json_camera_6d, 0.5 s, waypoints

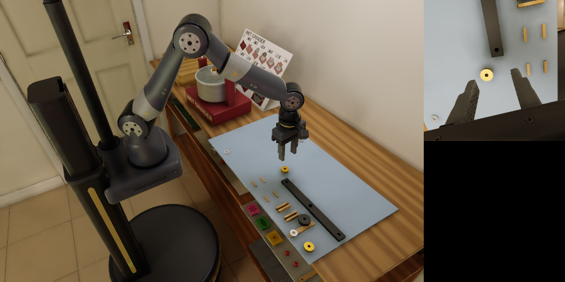R 263 43 998, 11 79 60, -83 41 -39, 46. Base. Camera 841, -7 -76 -65
{"arm": {"position": [0.263, 0.043, 0.998], "rotation": [0.552, 0.452, -0.701, -0.826, 0.409, -0.387], "gripper": 0.046}, "base": [0.000, 0.000, 0.000]}

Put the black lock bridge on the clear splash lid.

{"arm": {"position": [0.331, 0.181, 0.939], "rotation": [0.459, 0.548, -0.699, -0.886, 0.346, -0.310], "gripper": 0.043}, "base": [0.000, 0.000, 0.000]}
